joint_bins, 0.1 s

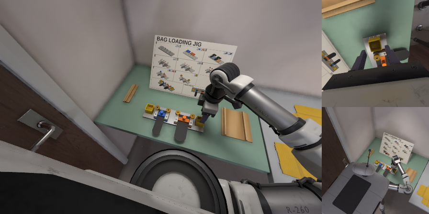R joints 81 92 -79 133 -81 97 -36, 575 -87 910, -1 0 -100, -100 2 1, 54. Torso joints 588. Base. Camera 241 20 1370, 57 16 -81, 27 -96 0

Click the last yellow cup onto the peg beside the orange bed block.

128 135 133 126 137 128 127 125 127 128 128 128
